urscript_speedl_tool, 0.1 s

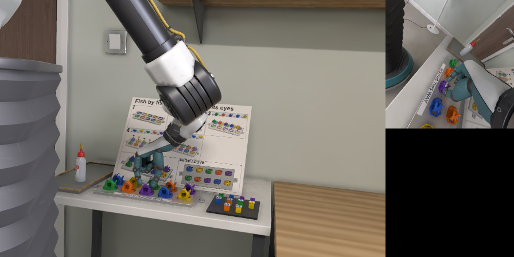R -113 292 976, -5 100 -1, -98 -5 20, 12, tips 15 28 125, 15 66 126, 6 44 74, -10 40 66, -21 39 59. Base. Camera 336, 1 13 99, 100 -6 0

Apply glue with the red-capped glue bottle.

speedl(in_tool([-0.002, 0.017, -0.049, -0.01, 0.00, 0.09]), a=5)
rq_move(212)
set_thumb([0.000, -0.051, 0.000])
set_index([0.007, 0.048, 0.000])
set_middle([0.000, 0.000, 0.000])
set_ring([0.000, 0.000, 0.000])
set_little([0.000, 0.000, 0.000])
set_base([0.000, 0.000, 0.00])
